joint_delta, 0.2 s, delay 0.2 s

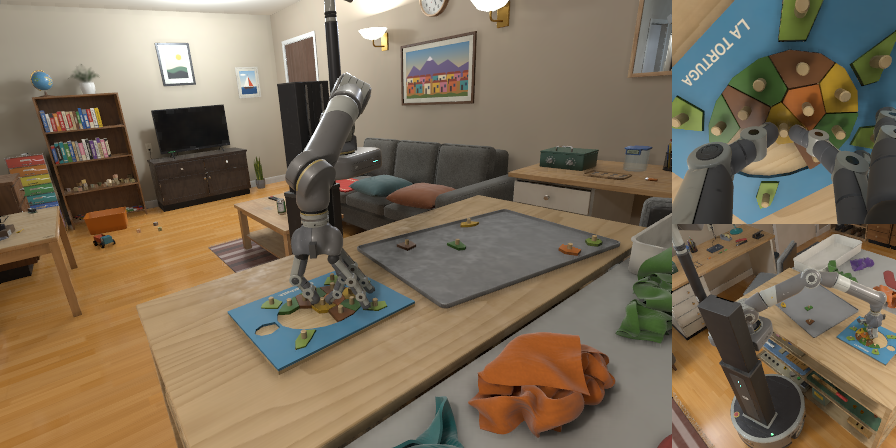R joints 40 69 -33 56 13 74 -125, 475 -597 41, 0 0 -100, 83 56 0, 11, tips 0 -19 176, 30 108 170, 0 16 178, -30 99 175. Torso joints 791. Base. Camera 1021 -1159 476, -62 72 -32, 77 63 -8

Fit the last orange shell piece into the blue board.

R476464484528495518482507t500497500i500509493m500503500r500514491 B500500500
